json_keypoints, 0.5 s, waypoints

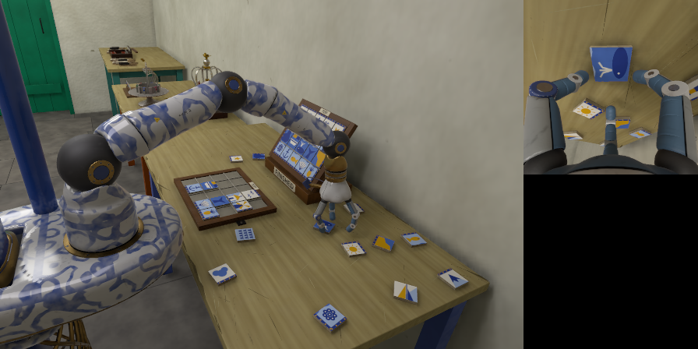R 673 -28 29, 7 -12 -99, 100 3 6, 72, tips 0 -44 147, 39 22 147, -38 22 147. Base. Camera 91 -673 626, 40 79 -47, 90 -43 4
{"arm": {"points": [665.0, -13.6, 148.0, 627.1, -29.4, 26.2, 719.0, -26.4, 32.0], "thumb": [0.0, -44.0, 146.6], "index": [38.5, 22.0, 146.8], "middle": [-37.9, 22.1, 146.5]}, "base": [0.0, 0.0, 0.000]}

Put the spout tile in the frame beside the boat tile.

{"arm": {"points": [666.4, -15.0, 137.1, 641.6, -30.2, 16.1, 707.3, -28.6, 20.4], "thumb": [0.0, -32.5, 146.2], "index": [28.1, 16.1, 146.4], "middle": [-28.3, 16.5, 146.1]}, "base": [0.1, -0.1, 0.000]}
